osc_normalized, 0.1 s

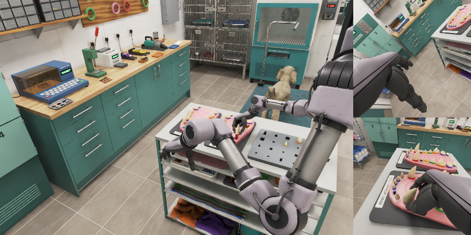R 564 -200 77, -13 46 -88, 99 5 -12, 8, tips 14 29 124, 22 61 125, 5 43 65, -12 41 57, -27 39 53. L 445 381 298, 0 0 -100, -100 0 0, 96, tips 15 12 123, 26 -105 124, 5 -106 125, -16 -106 122, -40 -102 103. Base. Camera -77 859 922, 64 -57 -52, -69 -72 -5

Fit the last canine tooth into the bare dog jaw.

[0.004, 0.004, -0.004, -0.008, -0.006, 0.004, 1.00, 0.000, 0.000, 0.000, 0.000, -0.007, -0.006, 0.000, 0.007, -0.009, 0.000, 0.000, 0.000, -0.001, 0.005, -0.011, 0.000, 0.000, 0.000, 0.000, 0.000, 0.000, -1.00, 0.000, 0.000, 0.000, 0.000, 0.000, 0.000, 0.000, 0.000, 0.000, 0.000, 0.000, 0.000, 0.000, 0.000, 0.000, 0.000, 0.000, 0.000]
